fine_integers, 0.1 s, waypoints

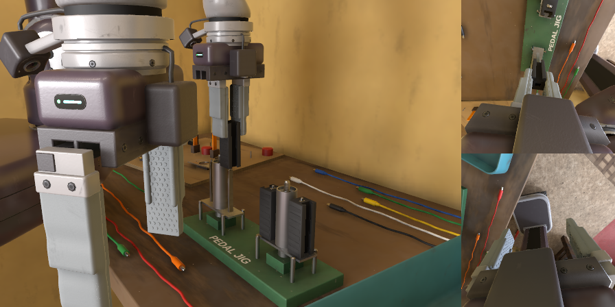R 331 -113 170, 0 0 -100, 0 -100 0, 94. L 295 239 186, 0 0 -100, -64 -77 0, 23. Base. Camera 470 -338 304, -28 93 -25, 96 29 -1
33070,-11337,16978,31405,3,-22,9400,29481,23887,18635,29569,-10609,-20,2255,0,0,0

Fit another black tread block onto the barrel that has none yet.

33080,-11307,16985,31407,2,-15,9400,29486,23990,18118,29583,-10613,-5,44,3,-6,-4
